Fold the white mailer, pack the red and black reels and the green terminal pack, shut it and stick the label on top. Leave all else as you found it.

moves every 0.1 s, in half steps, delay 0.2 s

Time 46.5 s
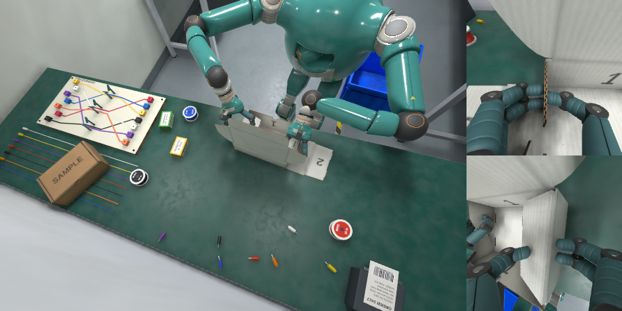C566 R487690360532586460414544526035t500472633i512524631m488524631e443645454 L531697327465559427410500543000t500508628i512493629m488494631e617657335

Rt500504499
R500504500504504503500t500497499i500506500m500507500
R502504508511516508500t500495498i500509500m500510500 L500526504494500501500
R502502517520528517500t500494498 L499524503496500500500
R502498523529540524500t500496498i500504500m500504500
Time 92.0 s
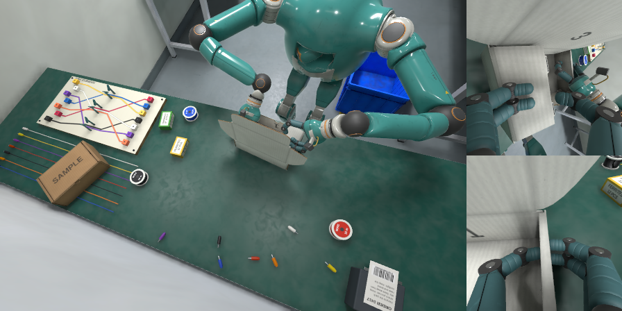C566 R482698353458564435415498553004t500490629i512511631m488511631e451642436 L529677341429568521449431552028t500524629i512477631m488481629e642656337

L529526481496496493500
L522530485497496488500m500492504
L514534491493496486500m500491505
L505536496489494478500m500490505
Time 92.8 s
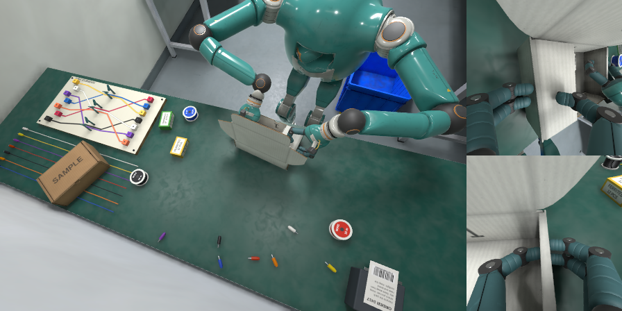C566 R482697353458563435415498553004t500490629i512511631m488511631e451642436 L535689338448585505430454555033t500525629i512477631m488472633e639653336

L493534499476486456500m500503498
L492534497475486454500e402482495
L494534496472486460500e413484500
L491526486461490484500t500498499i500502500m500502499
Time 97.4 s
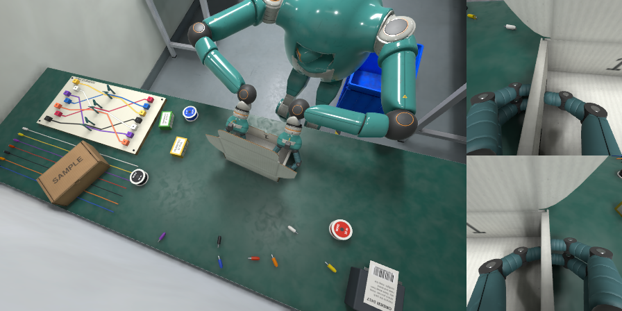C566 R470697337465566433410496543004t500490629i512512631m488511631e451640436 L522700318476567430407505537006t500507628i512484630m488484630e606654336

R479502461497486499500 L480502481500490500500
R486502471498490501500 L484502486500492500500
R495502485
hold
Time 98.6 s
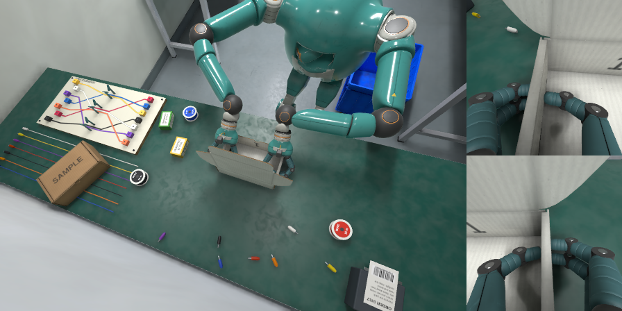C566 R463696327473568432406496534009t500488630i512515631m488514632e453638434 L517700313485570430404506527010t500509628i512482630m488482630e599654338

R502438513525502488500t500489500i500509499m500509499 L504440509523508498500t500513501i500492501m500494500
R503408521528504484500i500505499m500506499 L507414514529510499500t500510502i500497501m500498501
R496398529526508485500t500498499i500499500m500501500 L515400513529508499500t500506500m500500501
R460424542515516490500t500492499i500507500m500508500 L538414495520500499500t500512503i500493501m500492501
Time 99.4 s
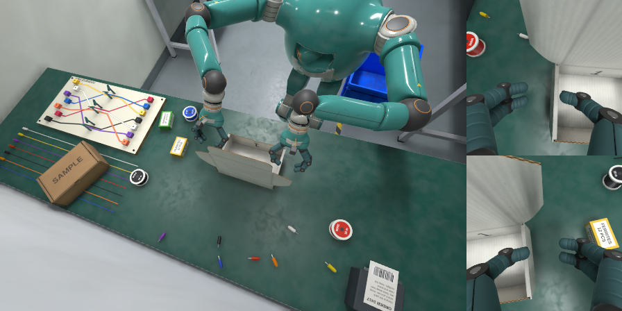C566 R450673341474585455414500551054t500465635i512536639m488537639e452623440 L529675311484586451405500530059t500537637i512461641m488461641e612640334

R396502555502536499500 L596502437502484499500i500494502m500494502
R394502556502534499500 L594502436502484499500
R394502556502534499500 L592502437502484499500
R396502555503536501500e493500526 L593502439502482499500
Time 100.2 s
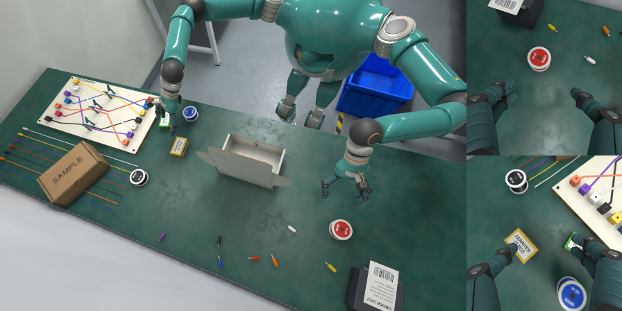C566 R406674365457587474449501586085t500449645i512550647m488551647e446624453 L569676284496587451400500507084t500551645i512450646m488450647e641638336

R489502505503504501500 L508502494500498500500
hold
hold
hold
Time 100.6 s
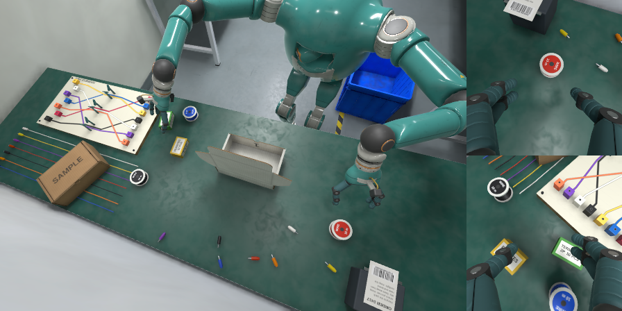C566 R402674367456587477453500589085t500449645i512550647m488551647e446624453 L572676282498587451400500505084t500551645i512450646m488450647e643638337

hold
R502498499 L499498503
L499496503
hold
hold
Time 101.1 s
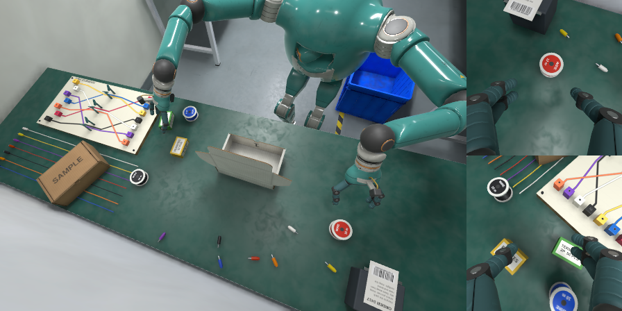C566 R402674367456587477453499588085t500449645i512550647m488551647e446624453 L572675282498587451400500505084t500551645i512450646m488450647e643638337

hold
B501498501
B506494505
B513487511
B519480516
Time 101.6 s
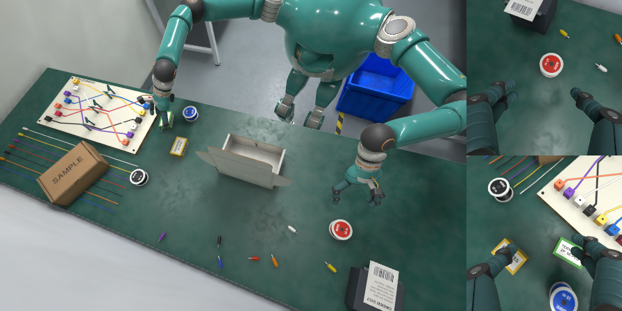C566 R402673366456587477453499588085t500449645i512550647m488551647e445624452 L572675282498587451400500504084t500551645i512450646m488450647e642638337

B524475521
B529471524
B531468527
B532467528
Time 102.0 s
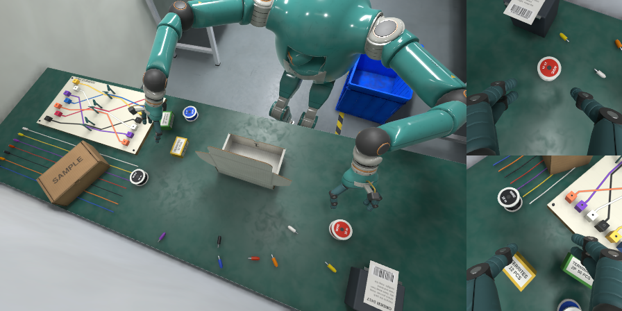C566 R394674352457587474448500585085t500449645i512550647m488551647e432624440 L569675279501587451400500498084t500551645i512450646m488450647e636638337

R500502500 B532467528
B531469526
B527472523
B522477519
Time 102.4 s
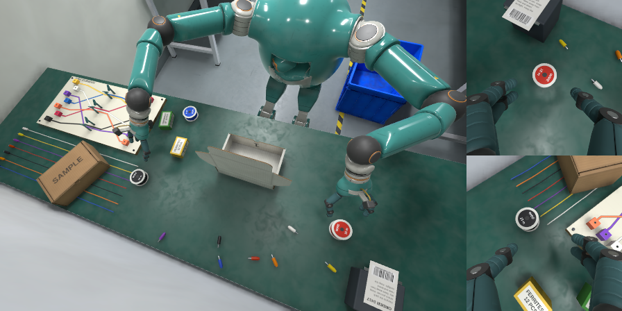C566 R385674332460587471441500581085t500449645i512550647m488551647e416624423 L565675273505587451401500490084t500551645i512450646m488450647e627638338

B517483515
B511489510
hold
hold
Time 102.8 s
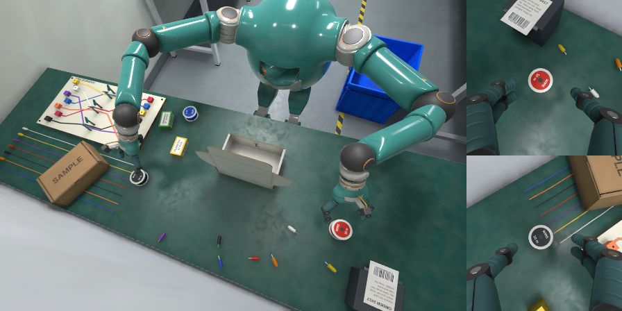C566 R380674320461587469437499578085t500449645i512550647m488551647e407624412 L563675270507587451401500485084t500551645i512450646m488450647e622638337

hold
hold
R497502499
hold
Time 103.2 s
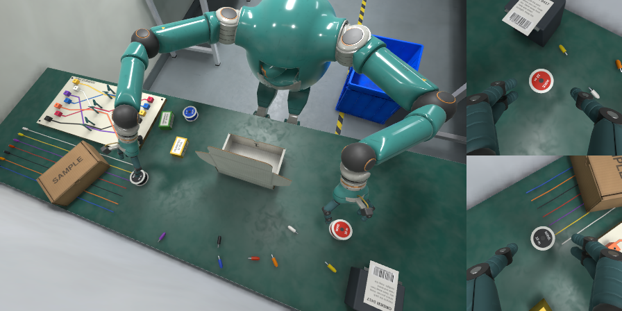C566 R381674320461587469437499578085t500449645i512550647m488551647e407624413 L564675270507587451401500485084t500551645i512450646m488450647e622638337

hold
hold
hold
R491528491 L507526488
R482560482 L516556474
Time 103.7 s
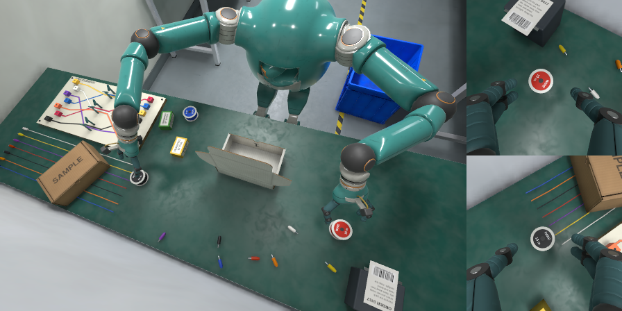C566 R380674320461587469437500578085t500449645i512550647m488551647e407624413 L564675270507587451401500485084t500551645i512450646m488450647e622638337

R481586480 L516582470500498500500
R483592484 L513588476497498499500
R488578490 L508576485
R496556495t500506500i500496500m500496500 L505554493t500495500i500505500m500504500
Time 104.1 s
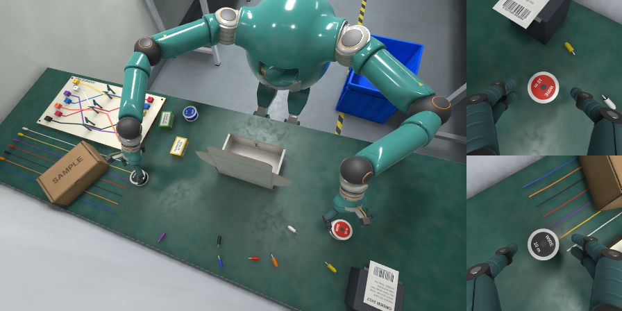C566 R377690316461587469437499578085t500449645i512550647m488551647e408632408 L567691264508587451401500484084t500551645i512450646m488450647e623644337

R499530498t500512494i500488493m500488493 L501530497t500489494i500513492m500512492
R497512499t500513491i500488492 L499512498t500488491i500513491
R496504497i500487486m500487486 L499504498i500513485m500513485
R499504498t500508490i500488489m500488489 L501506497t500491490i500511490m500512490
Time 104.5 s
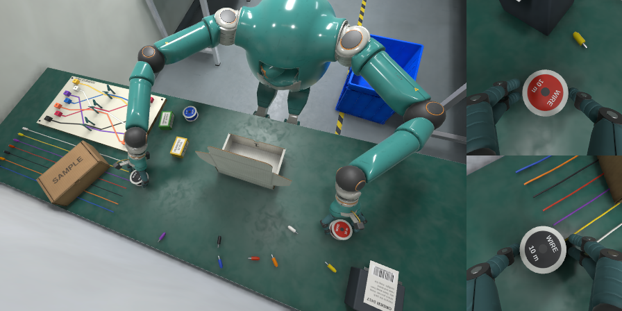C566 R376698316461587469437499578064t500459641i512540642m488540642e408636407 L567698263508586450401500484063t500541641i512461641m488460641e622647337

R499504498t500505498i500492495m500489492 L501506497t500492495i500498502m500511493
R499504498t500497504i500503504m500490497 L501504497t500499503m500511497
R499504498t500499505i500499500m500502501 L499502498t500502506i500504498m500499500
R497504499t500505502i500497498m500502501 L499504498t500498505i500508495m500501500
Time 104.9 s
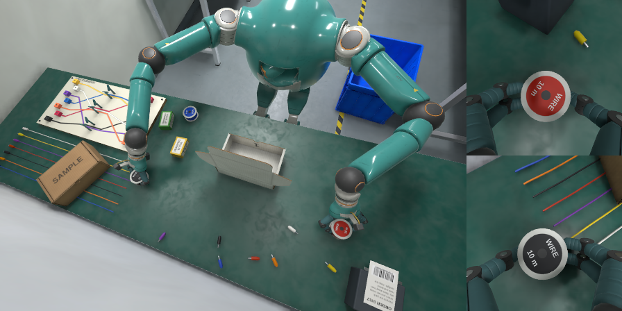C566 R375699315461587469437499578053t500461636i512534634m488530632e408636406 L567699263508586450401500484054t500537635i512462637m488470632e622648337

R497506499t500511499i500493496m500500501 L501506497t500491500i500510493m500501499
R496506497t500509499m500497499 L500506496i500505498
R496508497500500500500t500509496i500493496m500494496 L501508497t500490496i500507496m500506497
R497506499 L503506496t500490494
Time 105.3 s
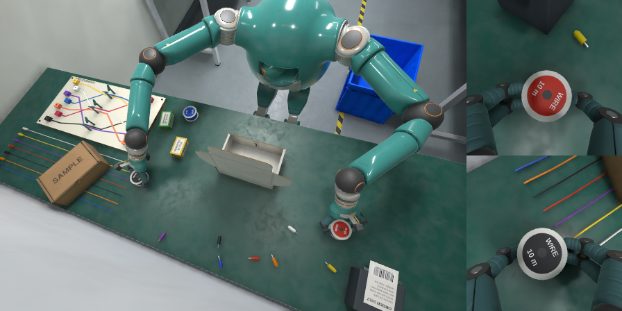C566 R375699315461587469437500578052t500463639i512533634m488531633e409637406 L567700262508586450401500484051t500537639i512468633m488470631e622648337

R498492501t500508496 L501492497
R501468502i500495498 L500470500i500506498m500505499
R504426503 L498426505500500500500
R507392505 L499392512
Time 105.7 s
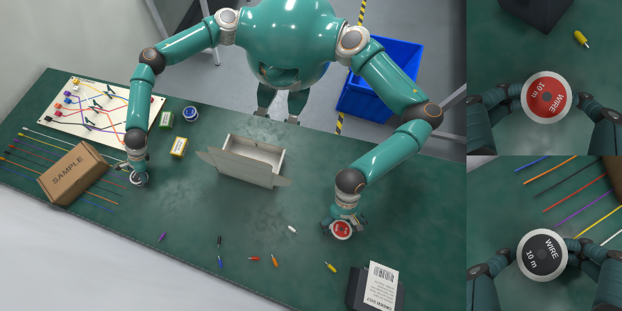C566 R375697315461587469437500578050t500463637i512531631m488530630e408636406 L567698262508586450401500484050t500537636i512469631m488470630e622648337

R507384505i500497499m500496499 L498384510
R507400505e506454508 L499402507t500490497i500504500
R504444503e505472502 L500444504
Re504488498 L501480502
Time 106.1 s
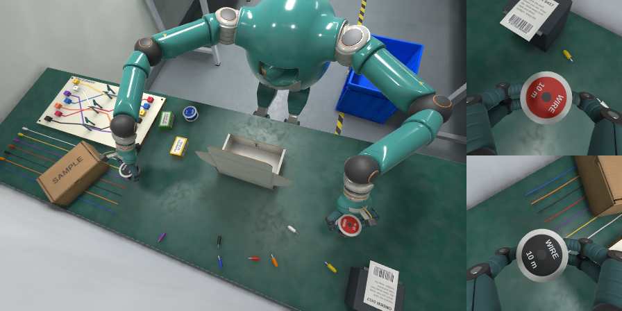C566 R376675316461587468437500578050t500463636i512531631m488531630e409626408 L567675264508586450401500484050t500537635i512469632m488470630e622639337

R502500499
hold
hold
hold
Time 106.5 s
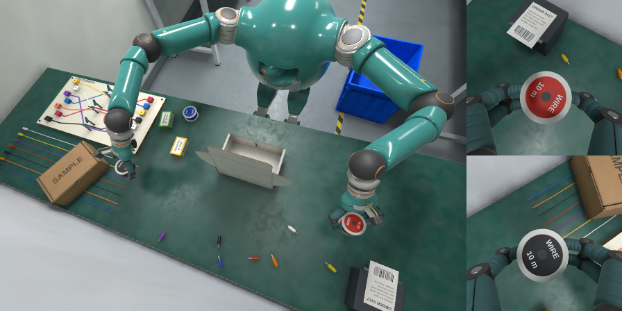C566 R377673316461587469437500578050t500464636i512532631m488531630e409625408 L567673264508587451401500484051t500537635i512468632m488470631e621638337

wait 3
R533498517 L489498523500506500500
R569494536 L475496550500514500500
R596490551 L464490576500520500500
R609492558 L456488588501524502500
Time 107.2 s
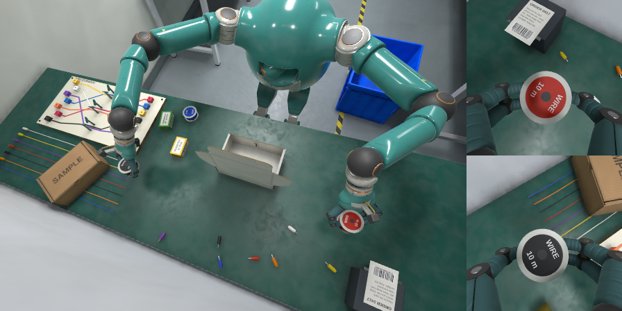C566 R384672319461587469437500578050t500464636i512532631m488531630e407623412 L564673269506587450401500489051t500536635i512468632m488470631e623638338

R615492557 L452488593501528502500
R615492557 L452490593502528499500e512486507
R616490559 L452490593502526499500e505486502
R616492559 L452488593503526501500e497492499
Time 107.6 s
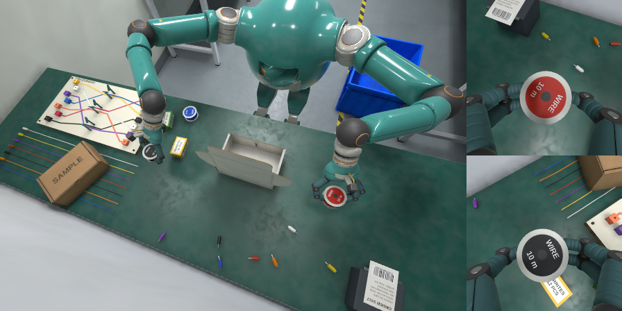C566 R408670332461586468437500578050t500464636i512532631m488531630e405619420 L554670289496586450400500509051t500536635i512468632m488470631e627635340

R616492555502498499500 L452488593501528502500e493494495
R619494544 L453490590500526500500e489492492
R623496515 L463492574502522499500
R624502484 L474494551503516501500
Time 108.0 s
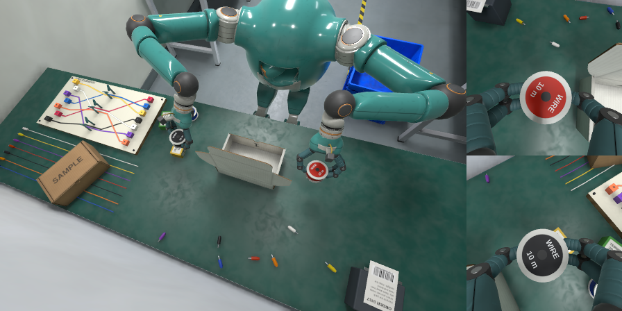C566 R433669343461586468436500577050t500464636i512532631m488531630e407615418 L544668309486586451404500528051t500536635i512468632m488470631e625634339

R621506461500500500500e572492402 L486498527
R619506451e585490405 L495500509500502500500
R618508449e592496411
R612514447e592506419
